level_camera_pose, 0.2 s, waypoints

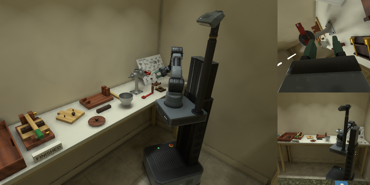R 201 603 1644, -89 42 -17, 42 91 1, 48. Base. Camera 745, 1 44 90, 100 -2 0
R550651661411542483542591501048 B500500500

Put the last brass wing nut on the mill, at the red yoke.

R559652666416554490553584510042
